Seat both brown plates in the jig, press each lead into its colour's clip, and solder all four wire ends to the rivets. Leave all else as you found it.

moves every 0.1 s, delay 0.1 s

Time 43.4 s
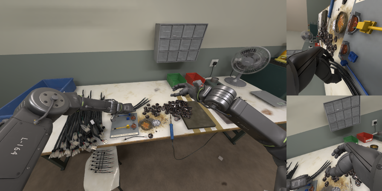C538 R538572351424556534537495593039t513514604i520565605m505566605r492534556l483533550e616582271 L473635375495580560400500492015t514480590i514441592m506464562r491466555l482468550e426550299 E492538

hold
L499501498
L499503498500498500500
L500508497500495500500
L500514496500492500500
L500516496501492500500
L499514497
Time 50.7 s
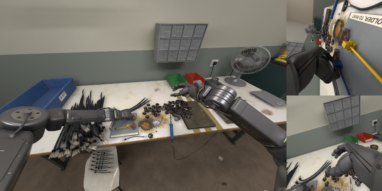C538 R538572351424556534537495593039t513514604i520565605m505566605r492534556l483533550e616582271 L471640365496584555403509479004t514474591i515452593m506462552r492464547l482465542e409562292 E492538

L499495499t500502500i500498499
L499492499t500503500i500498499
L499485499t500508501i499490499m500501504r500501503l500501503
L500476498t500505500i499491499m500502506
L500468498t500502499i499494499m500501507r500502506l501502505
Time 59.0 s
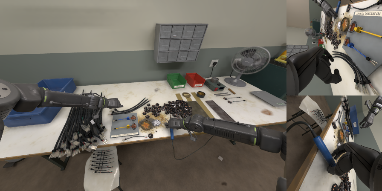C538 R547642346507588547401500514030t513518604i520563605m505561605r492534556l483533550e616571278 L453618369492580560401500486016t514481590i514441591m505463562r492466555l482467550e409535289 E492538

Rt500503500m500496500
Rt500504500i501495500m500496500
Ri501495500m500496500
Rt500504500i501495500m500496500
Rt500499500i500494500m501500500
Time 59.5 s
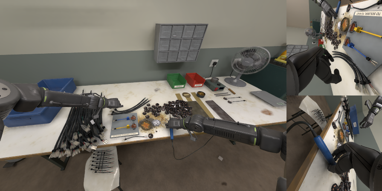C538 R547642346507588547401500514022t513523604i520560606m505555605r492534556l483533550e616571278 L453618369492580560401500486016t514481590i514441591m505463562r492466555l482467550e408535289 E492538

Ri500493500m500501500
Ri500493500
Ri500493499
Ri501492499
Rt500501500i500497499m500499500
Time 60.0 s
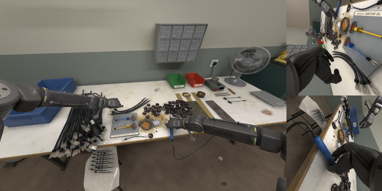C538 R547642346507588547401500514020t513521605i519554606m505555605r492534556l483533550e616571278 L453618369492580560401500486016t514481590i514441591m505463562r492466555l482467550e408535289 E492538

Rt501510497i500494498m500495498r500500499l500500499
Rt502519495i499491497m500492497r500500497l500500498
Rt502524492i498488496m500490496
Rt502522493l501500498
Ri498487495m499491496r500500498l501500498
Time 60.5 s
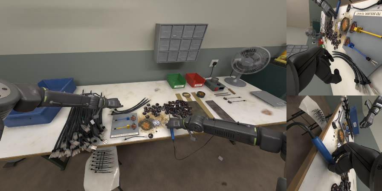C538 R547642346507588547401500514015t512524604i520552606m506553604r492534553l482533548e616571278 L453618369492580560401500486016t514481590i514441591m505463562r492466555l482467550e408535289 E492538

Rr500500498
Rr500500498l500500498
Rm500491497r500500498l500500498
hold
Rt504522492r500500498l500500498
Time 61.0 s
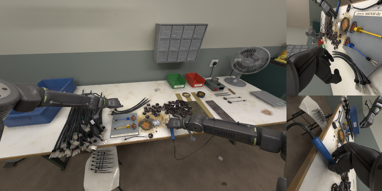C538 R547642346507588547401500514015t512524604i520551605m505552604r492533551l482533545e616571278 L453618369492580560401500486016t514481590i514441591m505463562r492466555l482467550e408535289 E492538

hold
Ri498490497r500501498l501499501
hold
hold
hold
hold
Rt503521492i499492497
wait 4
R500499499499501500500
R500495499499501501500
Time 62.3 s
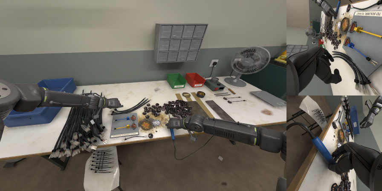C538 R547642346507588547401500514015t512525604i520552605m505552605r492534549l483532546e616571278 L453618369492580560401500486016t514481590i514441591m505463562r492466555l482467550e408535289 E492538

R500484499498501502500
R499471499497501503500
R495459498495502505500
R489454495493503507500
R476459490490504509500m500492497
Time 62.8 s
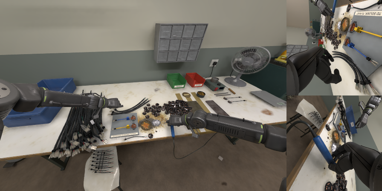C538 R546633346504590543401497516013t513526603i520553606m505552605r492534549l483532546e617568277 L453618369492580560401500486016t514481590i514441591m505463562r492466555l482467550e408535289 E492538

R462467485487504511500t502519493i499492497
R450478481486505513500e489500519
R444485479485505513500e485505523
R441490477485505514500e482508525
R440493476485505514500
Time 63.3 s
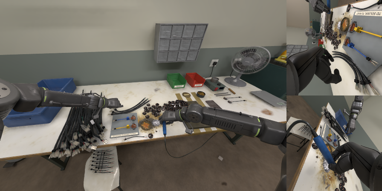C538 R532623340493596528404486524013t513527603i521553606m506553605r492534549l483532546e615567281 L453618369492580560401500486016t514481590i514441591m505463562r492466555l482467550e408535289 E492538

R440494475485506514500
R441494476486506513500
R446494478487505512500
R454495481489504511500
R469500486492503508500
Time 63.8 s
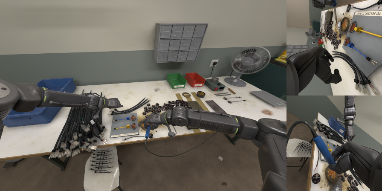C538 R505620329476597507410475536013t512527603i521553605m506553605r492534549l483532546e606573290 L453618369492580560401500486016t514481590i514441591m505463562r492466555l482467550e408535289 E492538

R483503492
hold
hold
hold
hold
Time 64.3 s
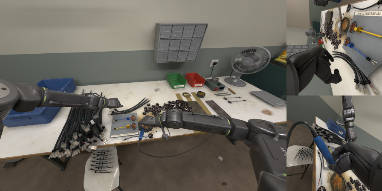C538 R499621327470596502412472539013t512527603i521553605m506553605r492534549l483532546e603577293 L453618369492580560401500486016t514481590i514441591m505463562r492466555l482467550e408535289 E492538

hold
hold
hold
hold
hold
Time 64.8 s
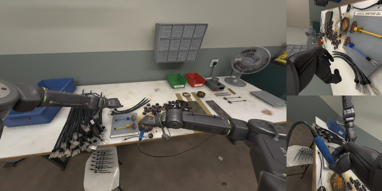C538 R499621327470596502412472539013t512527603i521553605m506553605r492534549l483532546e603577293 L453618369492580560401500486016t514481590i514441591m505463562r492466555l482467550e408535289 E492538

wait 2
R500500499
R499502498
R499506498
R498511498
R498515498501500500500
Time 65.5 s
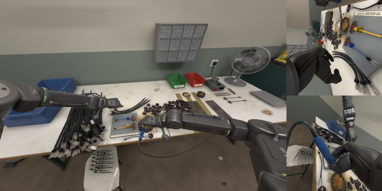C538 R499622327471596503412472539013t512527603i521553605m506553605r492534549l483532546e602577293 L453618369492580560401500486016t514481590i514441591m505463562r492466555l482467550e408535289 E492538

R499514498
R499511498
R500506499
hold
R500498499
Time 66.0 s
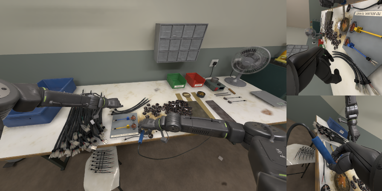C538 R499627327471595503412472539013t512527603i521553605m506553605r492534549l483532546e602580292 L453618369492580560401500486016t514481590i514441591m505463562r492466555l482467550e408535289 E492538

R500494499
R506487501
R514483504
R527486508
R538493511
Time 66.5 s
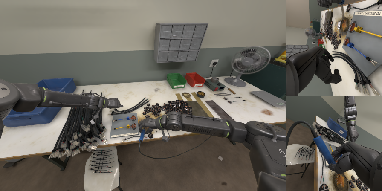C538 R500625327471595503412472539013t512527603i521553605m506553605r492534549l483532546e603578292 L453618369492580560401500486016t514481590i514441591m505463562r492466555l482467550e408535289 E492538

R541502513
R537509512
R524514508
R513516503
R504514500
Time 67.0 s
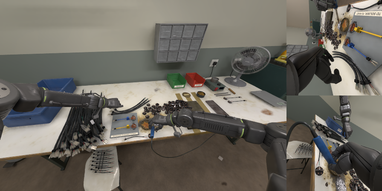C538 R514625332470595503412471539013t512527603i521553605m506553605r492534549l483532546e610573286 L453618369492580560401500486016t514481590i514441591m505463562r492466555l482467550e408535289 E492538

R501510499
hold
hold
hold
hold
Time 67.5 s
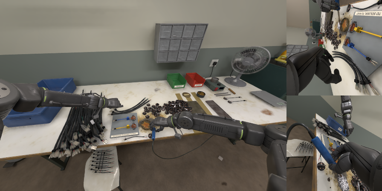C538 R516629332470595503412472539013t512527603i521553605m506553605r492534549l483532546e610574285 L453618369492580560401500486016t514481590i514441591m505463562r492466555l482467550e408535289 E492538

hold
hold
hold
hold
hold
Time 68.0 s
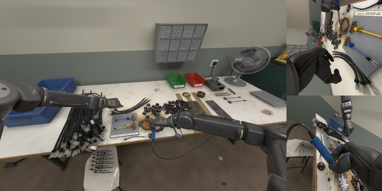C538 R516629332470595503412472539013t512527603i521553605m506553605r492534549l483532546e610574285 L453618369492580560401500486016t514481590i514441591m505463562r492466555l482467550e408535289 E492538

hold
R500496499e499495503
R499492499e500495502
R498482499e501492502
R493473498e500492503
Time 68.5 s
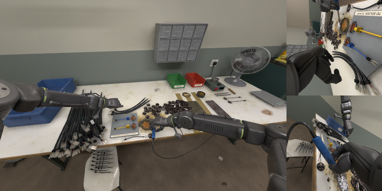C538 R516628332470595503412472539013t512527603i521553605m506553605r492534549l483532546e610573286 L453618369492580560401500486016t514481590i514441591m505463562r492466555l482467550e408535289 E492538

R477474495e492496512
R459481491
R444490488
R437494487
R434496487
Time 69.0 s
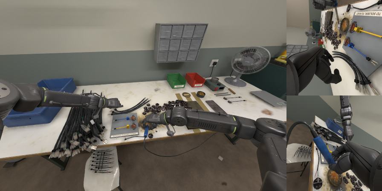C538 R503621330471596503412472539013t512527603i521553605m506553605r492534549l483532546e606573291 L453618369492580560401500486016t514481590i514441591m505463562r492466555l482467550e408535289 E492538

R435497487
R440499487500500501500
R448500488
R463501492
R478502495
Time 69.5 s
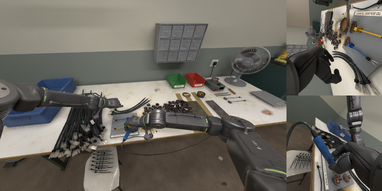C538 R478620325471596503412472539013t512527603i521553605m506553605r492534549l483532546e587583302 L453618369492580560401500486016t514481590i514441591m505463562r492466555l482467550e409535289 E492538

R490502497
hold
hold
hold
hold
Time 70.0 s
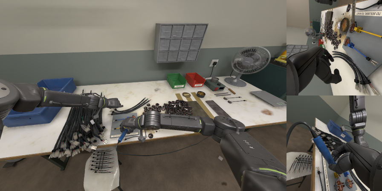C538 R474621324470595503412471539013t512527603i521553605m506553605r492534549l483532546e582585304 L453618369492580560401500486016t514481590i514441591m505463562r492466555l482467550e408535289 E492538

hold
hold
R501499499
hold
R501499499
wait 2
R500498499
R501496499
R504495500
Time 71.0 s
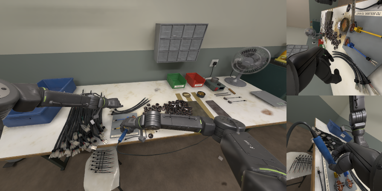C538 R475621324470595503412471539013t512527603i521553605m506553605r492534549l483532546e582585304 L453618369492580560401500486016t514481590i514441591m505463562r492466555l482467550e408535289 E492538

R507495500
R508496500
R507497500
R504498500500500499500
hold
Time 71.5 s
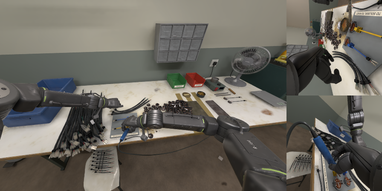C538 R477620325470595503412471539013t512527603i521553605m506553605r492534549l483532546e584584303 L453618369492580560401500486016t514481590i514441591m505463562r492466555l482467550e408535289 E492538

hold
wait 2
R501501499
R502504499
R503508499500500501500
R503510499e502502498
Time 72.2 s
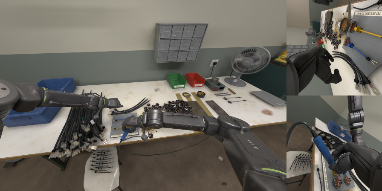C538 R477620325471596503412472539013t512527603i521553605m506553605r492534549l483532546e585584303 L453618369492580560401500486016t514481590i514441591m505463562r492466555l482467550e408535289 E492538

R502509499e501502498
R501507499e500501499
Re499501500
hold
hold
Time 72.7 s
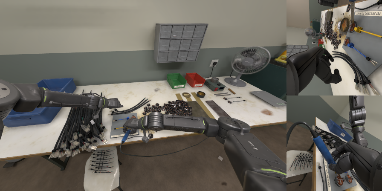C538 R478624325470595503412471539013t512527603i521553605m506553605r492534549l483532546e585585302 L453618369492580560401500486016t514481590i514441591m505463562r492466555l482467550e408535289 E492538

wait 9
R500498499
R500496498
R501494495
R501493492
R501497491
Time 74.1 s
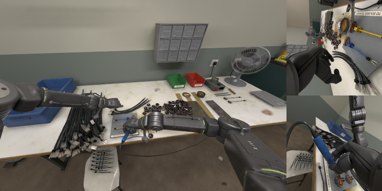C538 R478623325470595503412472539013t512527603i521553605m506553605r492534549l483532546e585585302 L453618369492580560401500486016t514481590i514441591m505463562r492466555l482467550e408535289 E492538

R501501491
R501504494
R501504496
hold
R500501499
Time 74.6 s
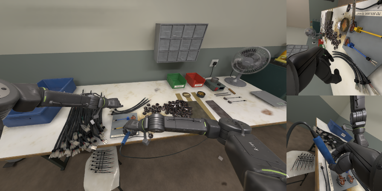C538 R478623322470595503412472539013t512527603i521553605m506553605r492534549l483532546e586586301 L453618369492580560401500486016t514481590i514441591m505463562r492466555l482467550e408535289 E492538

hold
hold
hold
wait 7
R500497499
R501494499
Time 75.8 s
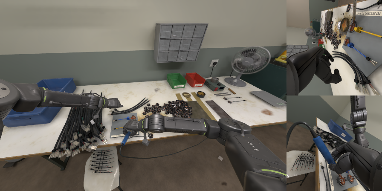C538 R478624322470595503412472539013t512527603i521553605m506553605r492534549l483532546e586586301 L453618369492580560401500486016t514481590i514441591m505463562r492466555l482467550e408535289 E492538

R504487499
R510483500
R523485504
R538492507
R548497509
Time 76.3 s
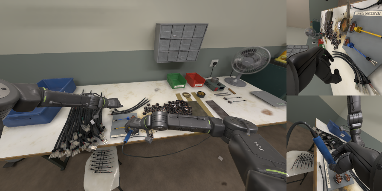C538 R483619323470595503412472539013t512527603i521553605m506553605r492534549l483532546e589583301 L453618369492580560401500486016t514481590i514441591m505463562r492466555l482467550e409535289 E492538

R552501510
R544506508
R532512506
R518515503e510496492
R508516501e503500497
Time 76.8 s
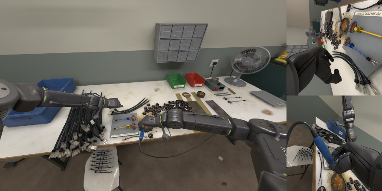C538 R500621327470595503412471539013t512527603i521553605m506553605r492534549l483532546e603576293 L453618369492580560401500486016t514481590i514441591m505463562r492466555l482467550e408535289 E492538

R503513500
R501509499
hold
hold
hold
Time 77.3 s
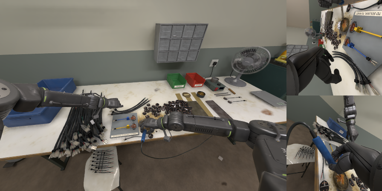C538 R502626327470595503412471539013t512527603i521553605m506553605r492534549l483532546e604577292 L453618369492580560401500486016t514481590i514441591m505463562r492466555l482467550e408535289 E492538

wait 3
R499499499
hold
hold
R499499499
hold
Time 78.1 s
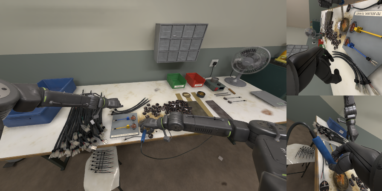C538 R501626327470595503412472539013t512527603i521553605m506553605r492534549l483532546e604577292 L453618369492580560401500486016t514481590i514441591m505463562r492466555l482467550e408535289 E492538

hold
R500497499
R501493499
R505487501
R513482503
R526486508
R538493512
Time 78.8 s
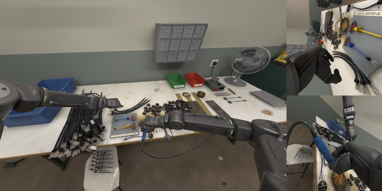C538 R503623328470595503412472539013t512527603i521553605m506553605r492534549l483532546e605575291 L453618369492580560401500486016t514481590i514441591m505463562r492466555l482467550e408535289 E492538

R542502513
R537508512
R525513507
R513516504
R504514501
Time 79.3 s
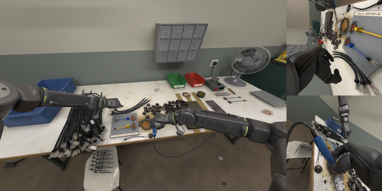C538 R517624333470595503412471539013t512527603i521553605m506553605r492534549l483532546e612571285 L453618369492580560401500486016t514481590i514441591m505463562r492466555l482467550e408535289 E492538

R501510500
R500505499501500499500
hold
hold
hold
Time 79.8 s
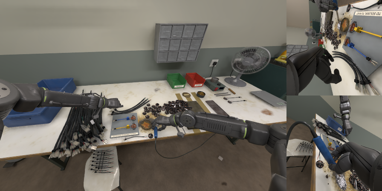C538 R518628333470595503412472539013t512527603i521553605m506553605r492534549l483532546e612572284 L453618369492580560401500486016t514481590i514441591m505463562r492466555l482467550e408535289 E492538

hold
hold
hold
hold
hold
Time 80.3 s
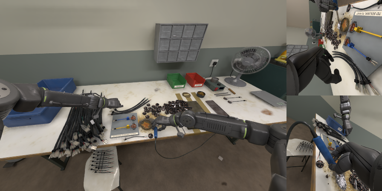C538 R518628333471596503412472538013t512527603i521553605m506553605r492534549l483532546e611572285 L453618369492580560401500486016t514481590i514441591m505463562r492466555l482467550e408535289 E492538

R499498499
R499496499
R499491499
R497481499
R491472500
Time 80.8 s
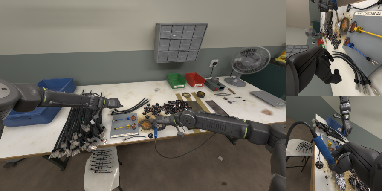C538 R518626333471596503412472538013t512527603i521553605m506553605r492534549l483532546e612572284 L453618369492580560401500486016t514481590i514441591m505463562r492466555l482467550e408535289 E492538

R475474505e487493519
R456482509
R441491513
R434495515
R432497515
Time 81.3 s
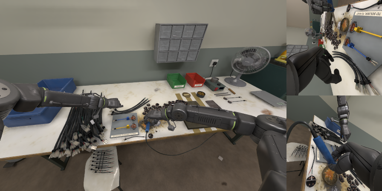C538 R504619337471596503412472538013t512527603i521553605m506553605r492534549l483532546e605571293 L453618369492580560401500486016t514481590i514441591m505463562r492466555l482467550e408535289 E492538

R433497514
R437498512
R445499510e450508525
R460502506e465505516
R476503503
